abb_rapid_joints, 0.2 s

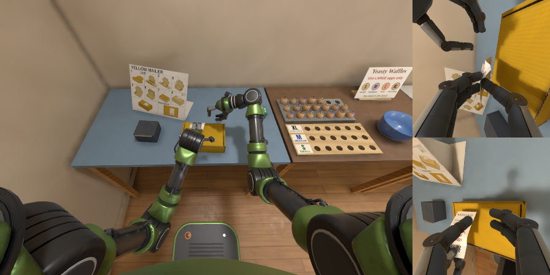R joints -2 28 88 65 -89 106, 669 -43 984, 23 44 -87, 1 -89 -45, 30, tips 0 -24 146, 12 23 146, -12 23 146. L joints -28 4 122 -12 -100 20, 587 41 989, 93 -5 -37, -37 3 -93, 0, tips 0 7 144, 12 -6 147, -12 -5 146. Torso joints 597. Base. Camera 106 -1 1592, 57 0 -82, 0 -100 0
T_ROB_R: MoveAbsJ [-1.7,28.5,88.2,65.0,-89.3,106.0], vmax, fine, tool0;
T_ROB_R: g_MoveTo 29.7;
T_ROB_R: Set_thumb [0.0,-24.2,145.6];
T_ROB_R: Set_index [11.5,22.6,146.3];
T_ROB_R: Set_middle [-11.5,22.8,146.5];
T_ROB_L: MoveAbsJ [-27.9,4.5,121.6,-11.9,-100.0,20.0], vmax, fine, tool0;
T_ROB_L: g_MoveTo 0.0;
T_ROB_L: Set_thumb [0.0,6.7,144.4];
T_ROB_L: Set_index [11.5,-5.6,146.6];
T_ROB_L: Set_middle [-11.5,-5.4,146.3];
Set_torso [597.5];
Set_base [0.0,0.0,0.0];

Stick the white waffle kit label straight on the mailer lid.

T_ROB_R: g_MoveTo 30.0;
T_ROB_R: Set_thumb [0.0,-23.5,145.1];
T_ROB_R: Set_index [11.5,22.3,145.8];
T_ROB_R: Set_middle [-11.5,22.7,146.7];
T_ROB_L: MoveAbsJ [-34.0,7.2,116.8,-14.2,-99.1,25.2], vmax, fine, tool0;
T_ROB_L: Set_thumb [0.0,0.9,141.7];
T_ROB_L: Set_index [11.5,2.1,142.5];
T_ROB_L: Set_middle [-11.5,1.4,143.3];
Set_base [0.0,-0.2,0.0];
